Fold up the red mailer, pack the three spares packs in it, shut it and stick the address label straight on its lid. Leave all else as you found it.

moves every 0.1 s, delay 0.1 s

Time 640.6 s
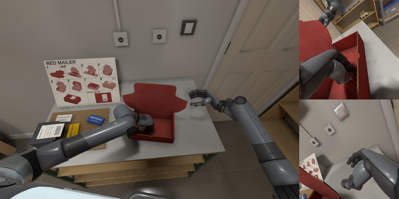C550 R558639366406534509510500599052t516513623i527581625m506581625r484581621e596606250 L498671333500600500407500463006t517464623i524442625m506442624r486442621e409605268 E509550

R473506511 L500517499i500498500r500498500
R483504500e498502499 L498517498
R493503488e507503484
R499502482e510505477 Lt500499500i500501500
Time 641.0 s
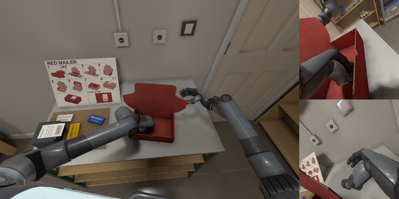C550 R549641367407535510511500599052t516513623i527581625m506581625r484581621e595608251 L499673334500600501407501463011t517467623i525440624m506440624r486440621e411606270 E509550

R499501480e509505477 Lt500494499i500503499m500501499
R495501478 Lt501490498i500505499m500503499
R491501478t501498500i500502500m500502500r500502500 Lt501489497i500505498
R490500484t501497500
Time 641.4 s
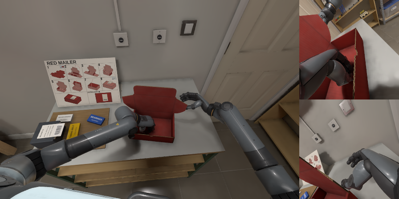C550 R547641357407535511511500599051t516514623i527581625m506581625r484582621e598609240 L499673334499600500407500463005t517465622i524445623m506442623r486440621e411606270 E509550

R491500491 Li500501500
R490499495t501492501i500502500m500502500r500502500 Lt501494499i500499501
R490499497t501491501
R493500499t502490500
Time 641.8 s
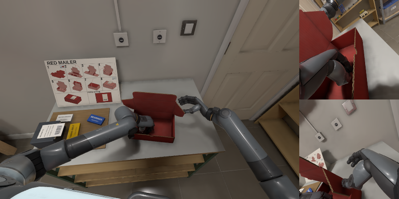C550 R544639353407535511511499599053t516514624i527584625m506584625r484584621e599610237 L498673334499600500407499463004t517464622i524446623m506443623r486440621e410605270 E509550

Rt502489500 Lt500495499
Rt503488500 Li500498500m500499500
Rt503487500 Lt500496500m500499501
R495501501t504487500 Lt500496500i500498501
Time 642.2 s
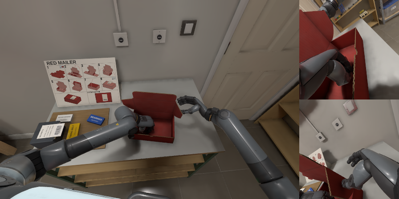C550 R543639353407535511511499599054t515514623i527584625m506584625r484584621e599610236 L499673334499600500407499463005t517465622i524445623m506442623r486440621e410605270 E509550

R488498500t504486500 Lt500494499i500500501
R480495500t504489500i500498500m500498500r500498500
R480494503t502494500 Lt500495499
R483496507t500499500i500498500m500497500r500497500 Lt500496500i500499500
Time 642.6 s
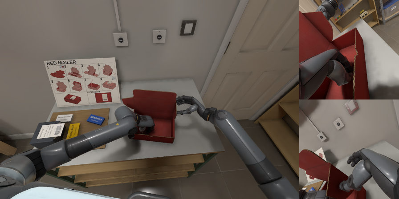C550 R538637352407535510510500599065t518502624i527583625m506583625r484583621e598610237 L499672334500600500407500463007t517466623i524444624m506442624r486440621e411606270 E509550

R486497508t499505500i500498500 Lt500497500i500498500m500499500
R487497507t499511500i500496500m500496500r500496500 Lt500498500
R491498507t500509500i500499500m500499500 Lt500499500i500498500
R494499507i500495499m500497499r500495500
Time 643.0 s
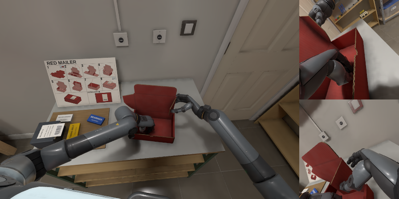C550 R532635354407534510510500599055t516508624i527580625m506580625r484580621e597610239 L499672334499600500407500463007t517465623i524443624m506441624r486440621e411606270 E509550

R495501506t501504500m500497499r501494500 Lt500498500
R495501506t501505500i500494500m500495500r501494500 Lt500495499i500501500m500501500
R495501506t501505500i500496500m500496500r501494500 Lt500493499i500502500
R495501506t501505500i500496500m500496500r500495500 Lt500492499
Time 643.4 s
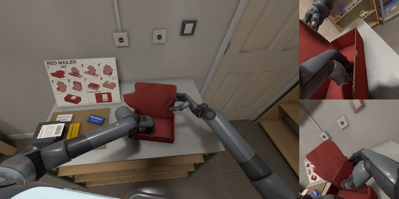C550 R530634355407534510510500599046t516513623i526575624m506576624r485573621e596611240 L499672334499600500407500463007t517465622i524442624m506441624r486440621e411606270 E509550

R496501506t501505500i500496500m500496500r500495500 Lt500493499
R496501506t501505500i500496500m500496500 Lt500495499
R497502506t501505500i500496500m500496500r500497500 Lt500497500i500499500m500499500
R498503505t501505500i500496500m500496500r500497500 Lt500499500i500498500
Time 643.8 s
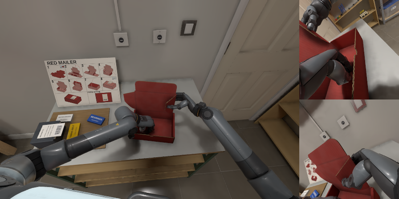C550 R528634356407534510510499599036t517517623i526570624m506571624r486567621e595611242 L499672334499600500407500463005t517464622i524444624m506442624r486440621e411606270 E509550

R499503504t501505500i500496500m500496500r500496500
R499503504t500505499i500496500m500496500r500496500 Lt500503501i500497501m500498501
Rt500505499i500496500m500497500r500496500
R499502504t500506499m500497500r500496500 Lt500503501
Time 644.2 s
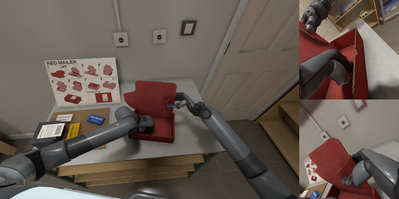C550 R527634356407534510511499599028t517521623i525565624m506566624r486563621e594611242 L499672334500600500407500463008t517465623i525442624m506441624r486440621e411606270 E509550

Rt500506499i500496499m500497499 Li500497501
Rt501508499i500495499m500497500r500497500 Lt499503501
Rt501508499i500495499m500497500 L500502502t499503502i500496502
Rt501508499i500495499m500497500r500498499 Li500496501
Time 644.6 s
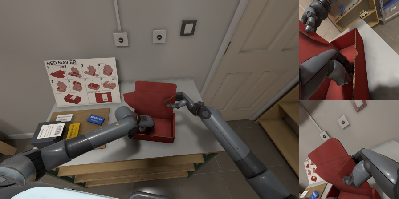C550 R527634357407535510511500599021t517525623i525562624m506562624r486560621e594611242 L499672334499600500407500463009t517466623i525442624m506440624r486440621e411605270 E509550

Rt501509499i500494499m500497500r500498499 Li500496501
Rt500509498i499494498m500496499 L499503500t499500500i500499500
Rt500510498i499493498m500496499 Lt499499500i500501500
Rt500509498i499492498m500496499 L499504500
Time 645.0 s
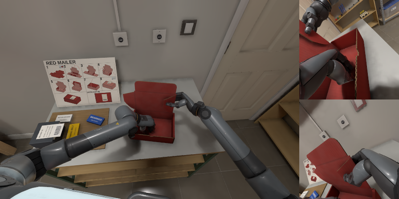C550 R527634356407534510511500599011t517531622i525558623m506558624r486558620e594611241 L499672334500600500407500463013t517468624i525438625m506439625r486440621e411605269 E509550

Rt501509498i499492498m500496499 L498510499t499499500
R501502501t501508497i499493498r500499500 L496516497501500500500
R500502502t501507498 L495517496t499498499
Rt501511497i499492498m500496499 L496517497
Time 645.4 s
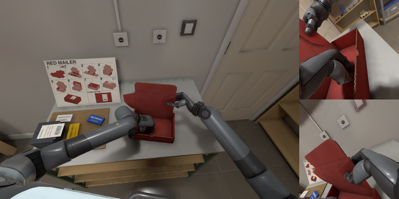C550 R527635357407535510511500599005t517534622i524555623m506556623r487557620e594611242 L499672334500600501407501463011t516466624i525439625m506439625r486440621e410606270 E509550

R499502504t501513496i499491497m500495499r500499500
R498502504t501515496i499490497m500495499 Li500501500
Rt502517495i499489496m500494498r500499500
R497503503t502518494i499488496m500494498r500498500
